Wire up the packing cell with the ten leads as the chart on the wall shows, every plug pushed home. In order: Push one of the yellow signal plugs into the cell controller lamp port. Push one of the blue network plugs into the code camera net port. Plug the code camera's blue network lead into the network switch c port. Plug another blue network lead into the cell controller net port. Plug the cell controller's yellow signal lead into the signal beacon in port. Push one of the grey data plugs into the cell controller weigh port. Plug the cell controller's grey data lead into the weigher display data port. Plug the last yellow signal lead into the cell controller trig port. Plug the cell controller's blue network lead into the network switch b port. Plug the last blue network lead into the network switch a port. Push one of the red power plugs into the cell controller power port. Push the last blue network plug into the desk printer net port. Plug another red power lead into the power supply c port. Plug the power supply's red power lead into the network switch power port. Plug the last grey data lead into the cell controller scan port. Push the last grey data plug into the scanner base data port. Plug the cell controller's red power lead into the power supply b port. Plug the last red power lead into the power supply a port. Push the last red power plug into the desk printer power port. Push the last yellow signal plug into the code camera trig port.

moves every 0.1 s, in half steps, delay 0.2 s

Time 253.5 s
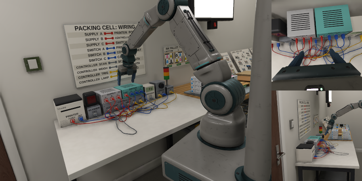C515 R477552508478590538585499552090e539465421

hold
hold
R502500501
hold
hold
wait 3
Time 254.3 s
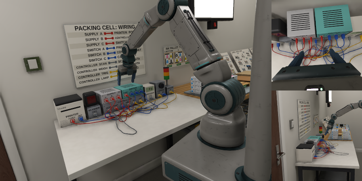C515 R477552508478590538585499552090e539465421

done
